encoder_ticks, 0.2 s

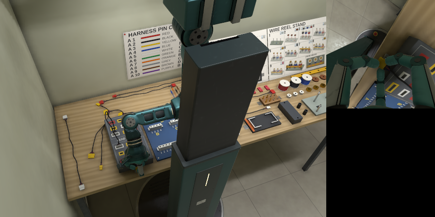R joints -86 -11 99 45 -89 87, 7 233 819, -8 1 -100, 100 -4 -8, 18, tips 0 -12 136, 17 10 140, -17 10 140. Torso joints 794. Base. Camera -611 385 1924, 61 -26 -75, -37 -93 2
1071,1919,3178,2558,1032,3039,18,0,-12,136,17,10,140,-17,10,140,794,0,0,2048

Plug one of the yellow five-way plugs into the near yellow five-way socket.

1072,1914,3212,2559,1009,3058,3,0,-13,136,-11,-6,112,11,-6,111,794,0,0,2048
